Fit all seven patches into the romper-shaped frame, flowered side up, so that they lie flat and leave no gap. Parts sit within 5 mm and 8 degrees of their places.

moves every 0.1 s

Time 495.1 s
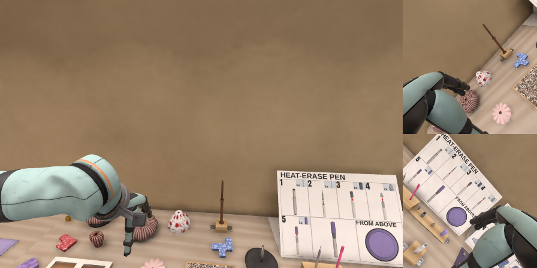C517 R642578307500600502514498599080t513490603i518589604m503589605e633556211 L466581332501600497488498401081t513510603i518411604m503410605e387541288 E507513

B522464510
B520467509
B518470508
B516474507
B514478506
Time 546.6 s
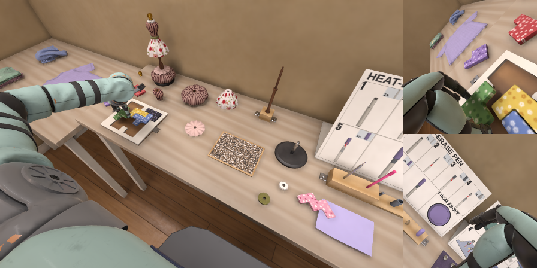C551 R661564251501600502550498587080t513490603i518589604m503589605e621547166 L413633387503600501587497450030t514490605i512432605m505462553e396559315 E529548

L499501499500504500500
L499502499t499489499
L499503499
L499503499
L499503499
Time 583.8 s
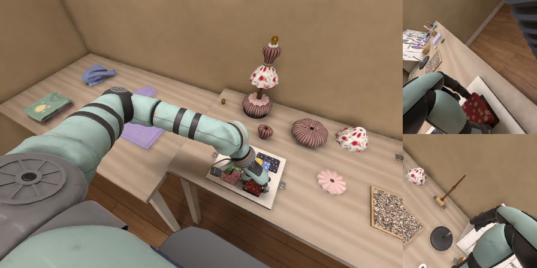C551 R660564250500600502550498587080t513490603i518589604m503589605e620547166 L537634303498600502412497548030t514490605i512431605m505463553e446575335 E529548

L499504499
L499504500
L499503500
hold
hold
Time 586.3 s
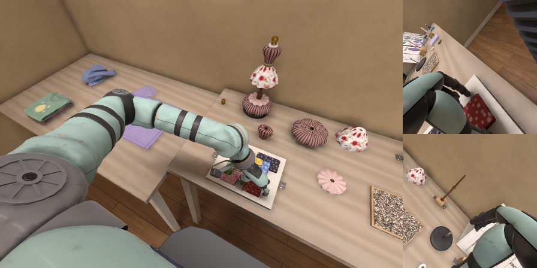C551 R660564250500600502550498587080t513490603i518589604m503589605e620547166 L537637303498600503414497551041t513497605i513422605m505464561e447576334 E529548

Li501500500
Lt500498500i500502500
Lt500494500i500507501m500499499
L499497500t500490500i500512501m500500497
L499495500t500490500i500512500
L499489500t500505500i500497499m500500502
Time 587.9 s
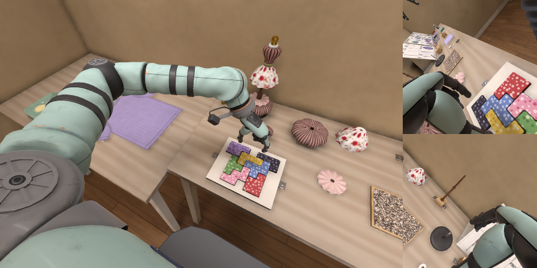C551 R660564250501600502550498587080t513490603i518589604m503589605e620547166 L537612328498600503414497551040t513497605i513425605m505463562e443559339 E529548

L498499524
L498499516
L497500510
hold
hold
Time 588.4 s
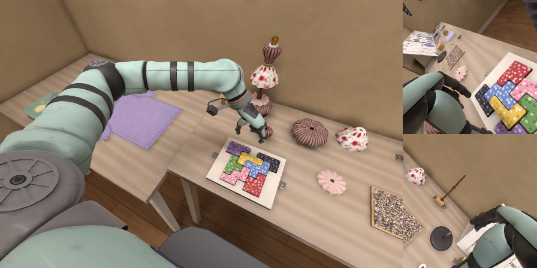C551 R660564250500600502550498587080t513490603i518589604m503589605e620547166 L536612334498600503414497551040t513497605i513425605m505463562e443559339 E529548

hold
hold
hold
hold
hold
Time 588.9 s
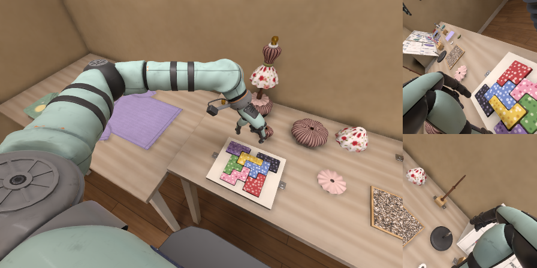C551 R660564250500600502550498587080t513490603i518589604m503589605e620547166 L536612334498600503414497551040t513497605i513425605m505463562e443559339 E529548

hold
hold
hold
hold
hold
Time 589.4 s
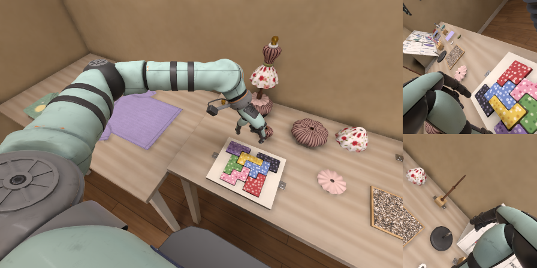C551 R660564250500600502550498587080t513490603i518589604m503589605e620547166 L536612334498600503414497551040t513497605i513425605m505463562e443559339 E529548

done
